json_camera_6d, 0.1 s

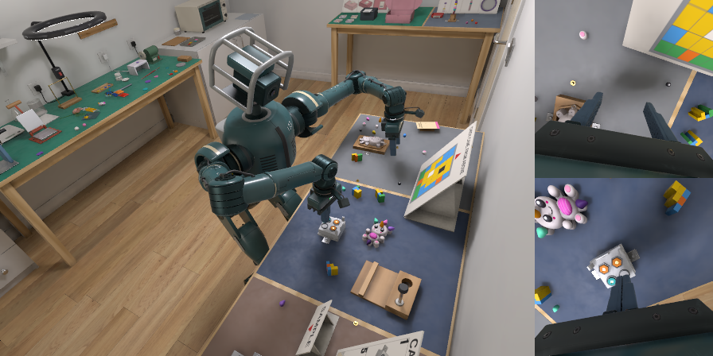R 187 128 1034, 13 76 64, -70 53 -48, 0. L 495 -121 1242, 25 79 56, -44 60 -66, 72. Base. Camera 859, -13 -75 -64
{"right": {"position": [0.187, 0.128, 1.034], "rotation": [0.701, 0.383, -0.601, -0.700, 0.529, -0.479], "gripper": 0.000}, "left": {"position": [0.495, -0.121, 1.242], "rotation": [0.862, 0.084, -0.500, -0.443, 0.604, -0.662], "gripper": 0.072}, "base": [0.000, 0.000, 0.000]}

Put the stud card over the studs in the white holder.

{"right": {"position": [0.187, 0.129, 1.034], "rotation": [0.701, 0.383, -0.601, -0.700, 0.528, -0.480], "gripper": 0.000}, "left": {"position": [0.534, -0.150, 1.269], "rotation": [0.885, 0.079, -0.459, -0.405, 0.614, -0.677], "gripper": 0.072}, "base": [0.000, 0.000, 0.000]}
